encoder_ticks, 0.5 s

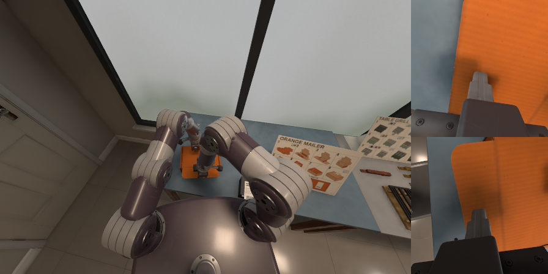R joints -33 14 60 96 4 -4 -60, 339 -6 118, 20 13 -97, 98 -1 20, 0. L joints -22 70 -8 88 0 29 -68, 506 10 93, 3 -1 -100, -100 0 -3, 0. Torso joints 789. Base. Camera 15 -7 877, 60 -6 -80, -9 -100 0
1667,2207,2734,3141,2090,2001,1363,0,1798,2839,1959,3045,2044,2376,1276,0,789,0,0,2048

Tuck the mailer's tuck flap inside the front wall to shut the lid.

1667,2248,2783,3108,2030,1947,1452,0,1800,2846,1961,3042,2047,2371,1272,0,788,0,0,2048
